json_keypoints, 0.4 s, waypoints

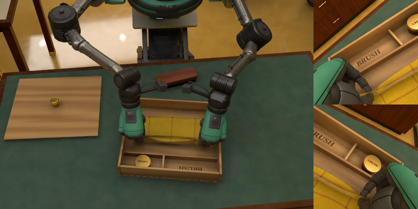R 661 -114 44, -18 18 -97, 97 -11 -20, 0, tips 15 38 124, 17 53 124, 7 45 63, -11 43 56, -22 42 51. L 685 74 43, -22 -12 -97, -97 14 21, 0, tips 15 -38 123, 17 -54 125, 7 -45 63, -10 -43 56, -22 -42 51. Base. Camera 1313 -103 1008, -63 3 -78, 5 100 0
{"right": {"points": [682.8, -135.5, 160.2, 651.5, -113.3, 46.1, 670.9, -115.6, 42.0], "thumb": [14.7, 38.3, 123.7], "index": [16.6, 53.4, 124.0], "middle": [6.7, 44.8, 63.1], "ring": [-10.5, 42.5, 55.9], "little": [-22.0, 41.7, 51.1]}, "left": {"points": [712.0, 88.2, 159.5, 675.4, 75.4, 45.5, 694.8, 72.6, 41.4], "thumb": [15.5, -38.5, 123.3], "index": [16.7, -53.9, 124.8], "middle": [6.7, -44.7, 62.9], "ring": [-9.8, -42.7, 55.7], "little": [-22.1, -42.0, 51.0]}, "base": [0.0, 0.0, 0.000]}

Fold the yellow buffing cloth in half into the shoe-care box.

{"right": {"points": [681.6, -134.7, 162.5, 651.4, -113.3, 47.9, 670.9, -115.7, 44.1], "thumb": [14.7, 32.3, 123.7], "index": [15.6, 61.3, 125.0], "middle": [6.7, 43.8, 68.1], "ring": [-10.5, 42.6, 58.9], "little": [-21.0, 40.7, 54.1]}, "left": {"points": [711.1, 87.6, 161.8, 673.6, 75.6, 47.8, 696.6, 72.4, 43.0], "thumb": [15.5, -27.5, 124.3], "index": [15.7, -64.9, 125.9], "middle": [6.7, -42.7, 65.9], "ring": [-9.8, -42.7, 58.7], "little": [-21.1, -40.0, 54.0]}, "base": [0.0, -0.1, 0.000]}
